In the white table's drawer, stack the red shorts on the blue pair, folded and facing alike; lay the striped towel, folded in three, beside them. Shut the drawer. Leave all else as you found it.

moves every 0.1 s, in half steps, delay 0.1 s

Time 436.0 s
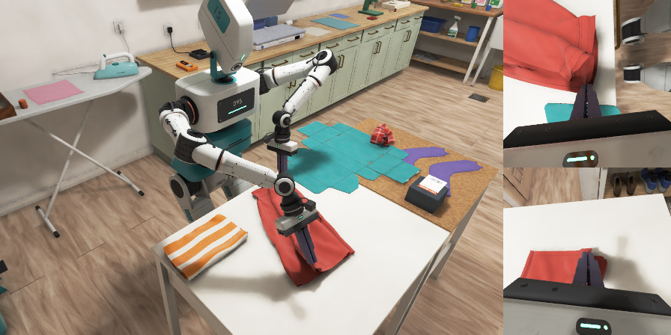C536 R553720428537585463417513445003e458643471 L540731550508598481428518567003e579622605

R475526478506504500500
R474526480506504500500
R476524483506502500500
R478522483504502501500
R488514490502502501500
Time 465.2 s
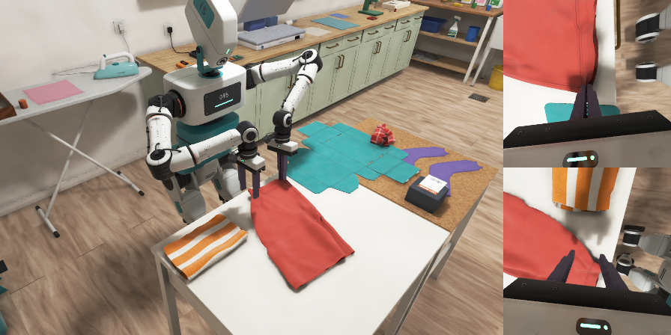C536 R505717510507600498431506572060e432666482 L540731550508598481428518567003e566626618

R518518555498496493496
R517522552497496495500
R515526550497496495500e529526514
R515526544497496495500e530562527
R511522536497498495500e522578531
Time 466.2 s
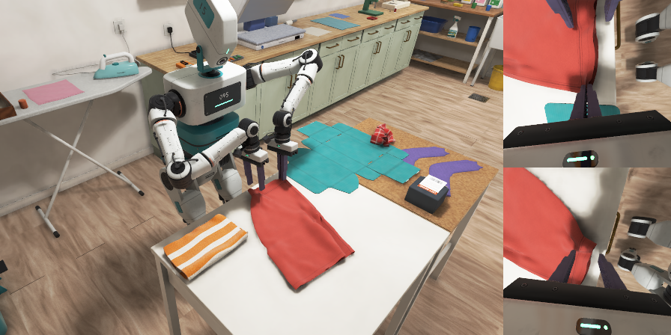C536 R511726529514599495428514569056e444682489 L540731550508598481428518567003e566625618

hold
R500508500500498500500
R500516500498496499500
R499520502498496499500
R499522502500496500500
R499522502500494500500
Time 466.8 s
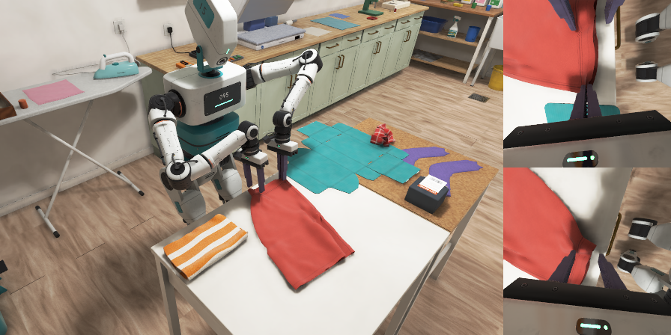C536 R511730530515599495427514567056e444683490 L540731550508598481428518567003e566626618

R499522502498494499500
R499520502
R499518502500496500500
hold
hold
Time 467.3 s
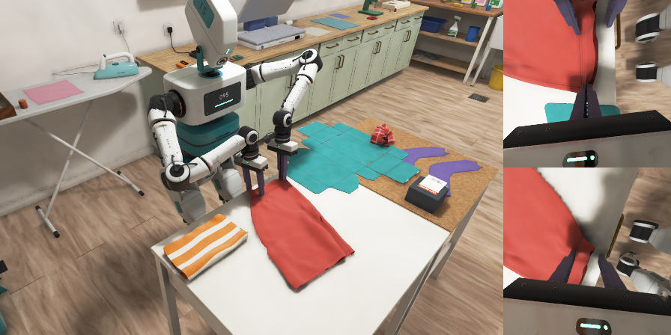C536 R511735530515599495424515563056e442685490 L540731550508598481428518567003e566625618

R502500501
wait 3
R500502500
R500504500
R500506500
R500506500
R500508500
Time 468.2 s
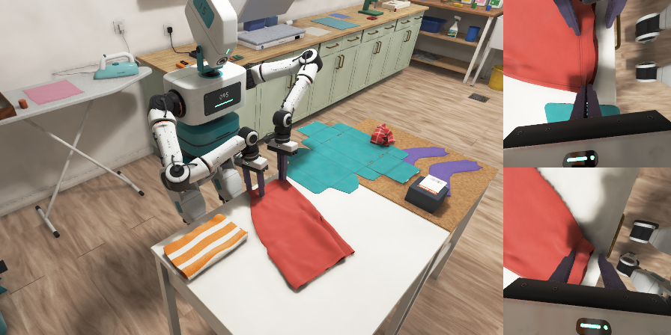C536 R511735530515599495424515563056e442686490 L540731550508598481428518567003e566625618

R500508500500500500492
hold
R502508499
R502508499
R503506497499500498491
R505506495
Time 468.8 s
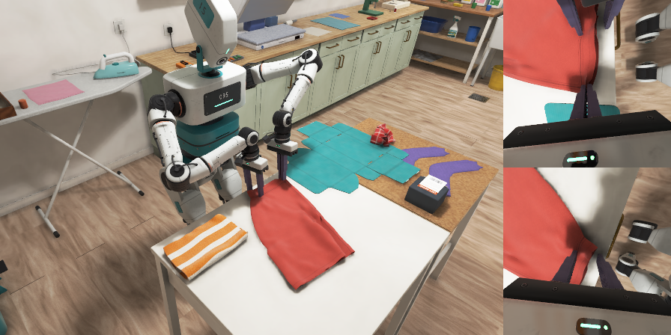C536 R511736530514599495424514563040e442686490 L540731550508598481428519567003e566626618

R505504495501500498490
R508504494501500498490
R505504495500500500493
R506504493
R508504494500500500490
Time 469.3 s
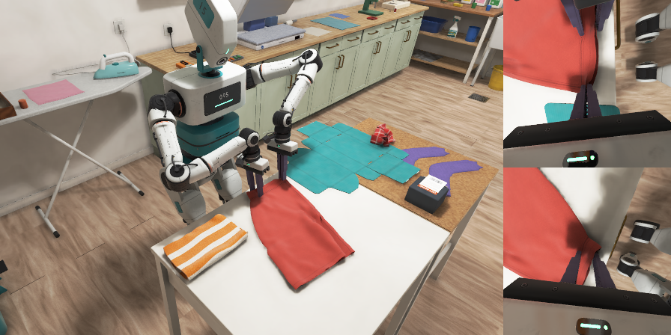C536 R512736529515599495424515563030e442686490 L540731550508598481428518567003e566626618

R508504492
R506506493500500500490
R505506495500500500490
R506506493500500500491
R505508491499500502494
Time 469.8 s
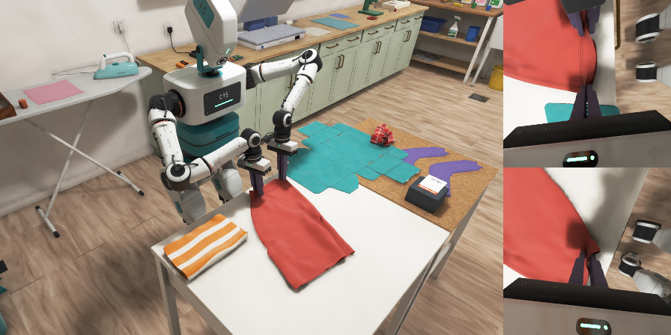C536 R515735528516599495424515563009e443685490 L540731550508598481428519567003e566625618

R503510490
R502508492
R502508492
R502508492
hold
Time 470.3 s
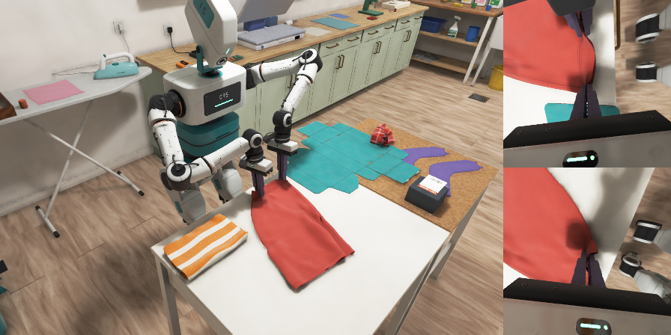C536 R516735527515599495424515563006e443685490 L540731550508598481428518567003e566626618

R499506496
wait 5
R499506498
R499504498
R499502498
R499496496 L502498501
R499486496498498501500 L501494502502502501500
R499478496498496501500 L501490502
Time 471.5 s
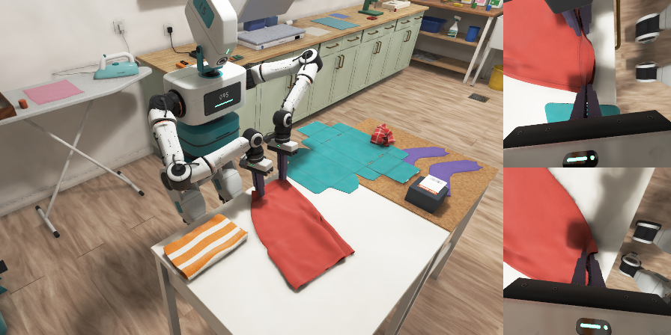C536 R516734526515599495423515563006e444685490 L540731550508598481428518567003e566625619

R499470498498496499490 L502486501501502502500
R500466500 L502482501499502502500
R501466498498498499500 L502478501
R502464499497498497500 L501476502499500498500
R502462499497498497500 L502472501
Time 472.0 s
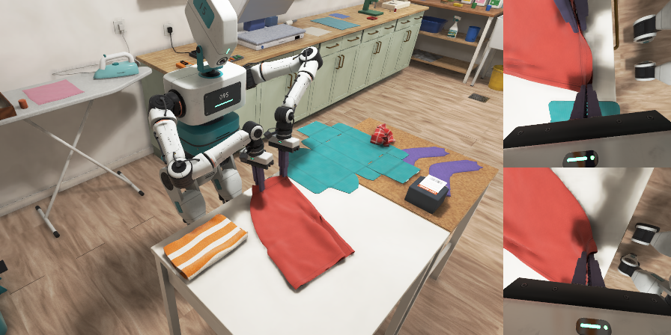C536 R516726526516599494422516560005e445681489 L541726550507598481429518568003e566624621

R501464498497498497500 L502468501
R502464499497498497500 L502464501500500500500
R502466499497498497500 L502462501
R502468499 L502462501501500498500e490478512
R502472499499500498500e504478495 L502464499
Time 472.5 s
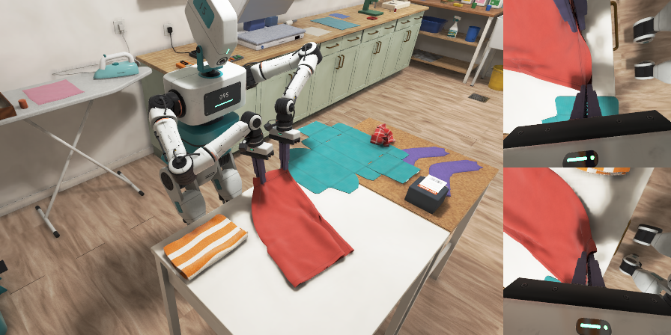C536 R516716525519598491421520558005e447676489 L541717550508598480430520568003e566620625

R502476499499500498500e502476494 L500468500501500498500
R502484499499498498500e499482496 L500480500
hold
hold
hold
hold
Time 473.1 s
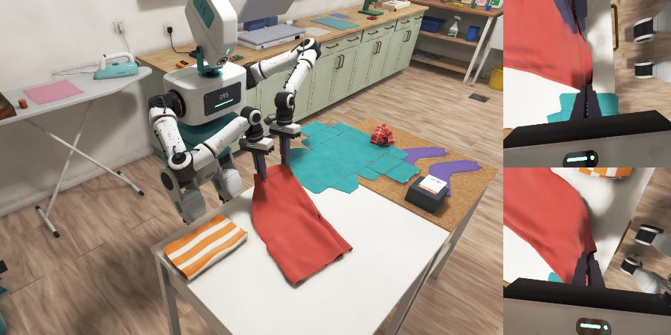C536 R517712525520597491421522558005e448672488 L541711550509597480430521568003e564617627

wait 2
R502486501498500499500e503480497 L502486501
R504472499498498499500e502460492 L504474499498498499500
R507464498499498498500e504460495 L506466500
R507464498499498498500e505458497 L506464500499500498500
R509462498e503454497 L509462498499500498500
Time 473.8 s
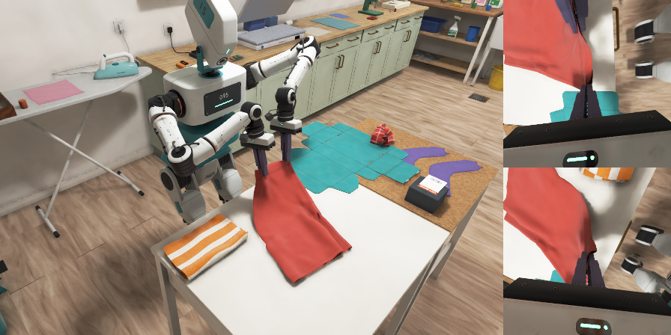C536 R518706525521597490421523557005e448666487 L542706550510597478429522567003e564615629

R509458498498498499500e506458500 L509460498
R511456499497496497500e506458500 L509458498499500498500
R511456497497496497500e502452501 L511458499499498498500e494492507
R511452497e503454503 L511454497497498497500e494488515
R511452497499496498500e503454505 L511454499e491486516
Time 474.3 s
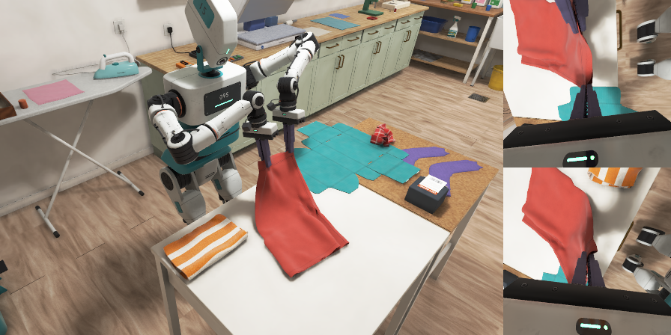C536 R521695524523597489420525554005e449653487 L545694549512597477429525566003e562612633

R513452497e502450507 L511454499499500498500
R513452497497496497500e500454506 L511452497499498498500
R512452495497496497500e500456508 L511454497497498497500
R514452496497498495500e497454510 L511454497497498497500
R513450497495498495500e501460511 L513452499497498495500
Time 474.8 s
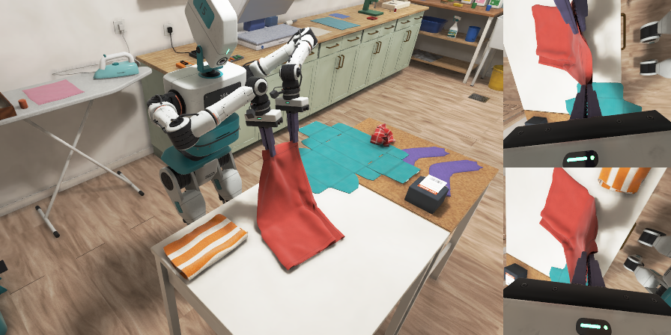C536 R524682523525596488419528552005e450641488 L548682548514596474429528565003e560608637

R514452496495496495500e505468512 L511452497497498495500
R516454496497496495500 L511454497497496495500
R516456496497498497500e501466513 L513456497497496497500
R514456496495498496500e496458513 L513458497497498497500
R514458496495498495500e497466512 L511460499497498497500
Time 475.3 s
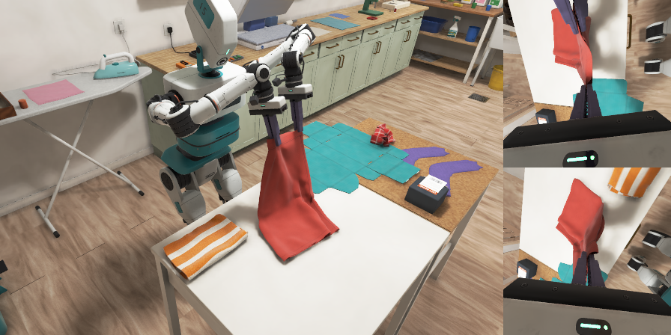C536 R528669522529595485419532549005e450632491 L551669548518594472429533562003e558605639

R514460496497498495500e501476511 L511462499497498495500
R512462495497498497500 L511462497497498495500
R512466495497498497500 L511466499497498497500
R511470497497498495500 L509470498497498497500
R507482498497498497500 L506482500499498498500
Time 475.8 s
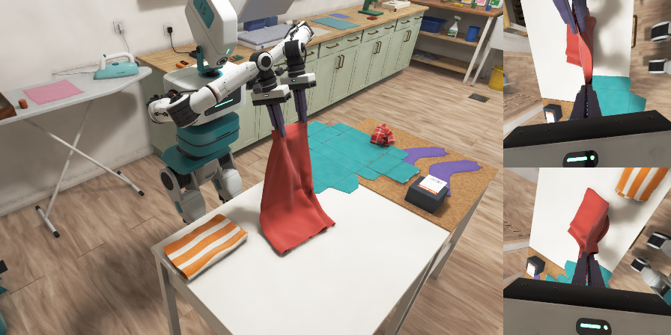C536 R532659521532593484419536546005e451625495 L554659547521593469429536560003e556603641

hold
R500498500
L500500500
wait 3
L498498499
hold
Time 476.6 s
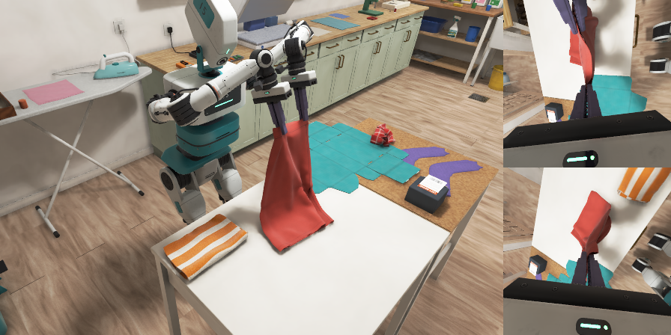C536 R532658521533593483419537546005e451624495 L555658547522592469429537560003e556602641

hold
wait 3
R498490501 L499492502
R497482503 L496482505499500498500
R496476505499498498500 L494476507
R495474505e490476507 L494474507499498498500
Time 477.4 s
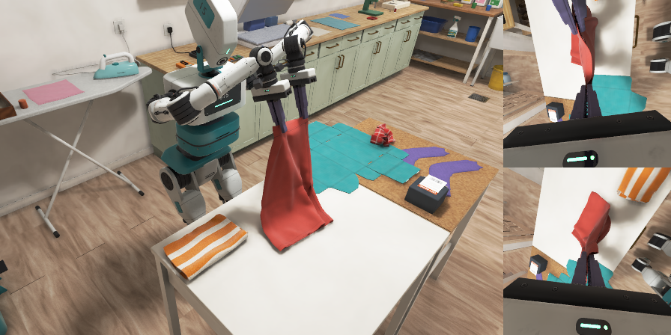C536 R532655521533593483419537545005e451623496 L554655548523592469429538560003e555602641

R495472503e485468510 L496472505
R495470503499498498500e489474509 L495472505499498498500
R496470505e493482509 L495474505
R495472505 L495474505499498498500
R495474503499500498500 L496476505
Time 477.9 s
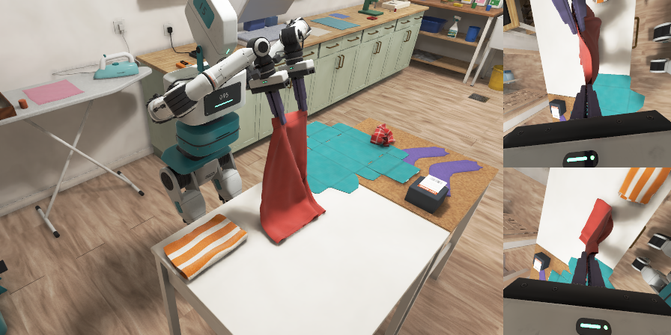C536 R531648522535592483419539544005e449617498 L553648549525591468429540558003e553600642

R497480503e492482508 L496480505499500498500e488488505
R498488501498498499500 L497488503
hold
hold
hold
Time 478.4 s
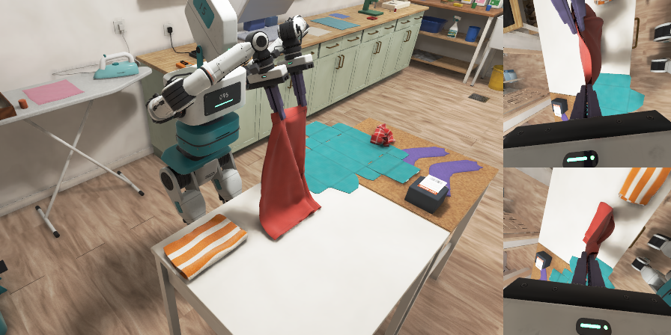C536 R530644523536592482419540543005e447614499 L552644550526591467429541558003e551598644

R500498500
hold
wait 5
R489500509500502500500 L492500508502500501500
R481500517e486484504 L483500516501502502500
R473498522501502502500e479476507 L478500519501502502500
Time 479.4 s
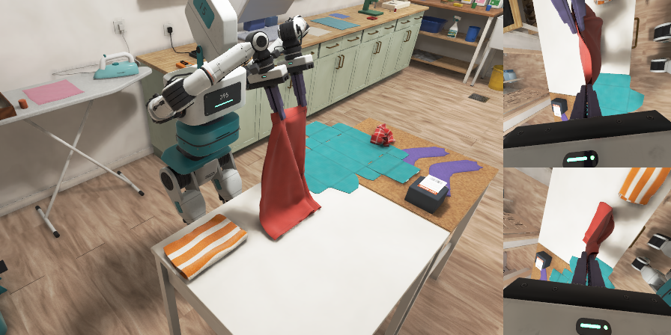C536 R529644524535592482419539544005e447614499 L551644550526591468429540558003e551598644

R473500524503504503500e484480506 L476500520503502503500
R473502524501504502500e489488503 L476502520503502503500
R473504522501502504500e486484506 L476504520503504503500
R473504524503502505500e481478509 L476504520503504503500
R473504524503504503500e483484508 L476506520503502503500
